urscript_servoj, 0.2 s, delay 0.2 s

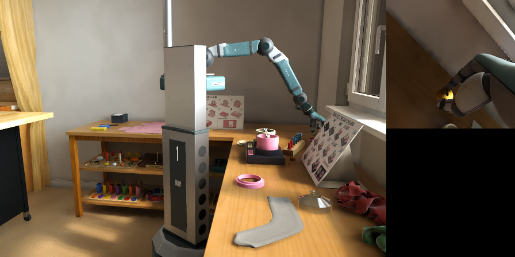R joints 51 74 76 -8 0, 488 -505 858, 1 -1 -100, 63 -78 1, 10, tips 15 28 124, 16 63 125, 6 44 66. Torso joints 815. Base. Camera -1249 -1191 1224, 70 69 -19, 70 -72 -1
servoj([0.8909, 1.2981, 1.3214, -0.1337, 0.0035])
rq_move(228)
set_thumb([0.015, 0.028, 0.124])
set_index([0.016, 0.063, 0.125])
set_middle([0.006, 0.044, 0.066])
set_torso([0.815])
set_base([0.000, 0.000, 0.0000])

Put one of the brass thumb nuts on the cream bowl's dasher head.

servoj([0.8342, 1.0550, 1.6886, -0.2431, 0.0068])
rq_move(255)
set_thumb([0.016, 0.041, 0.121])
set_index([0.017, 0.050, 0.121])
set_middle([0.006, 0.044, 0.064])
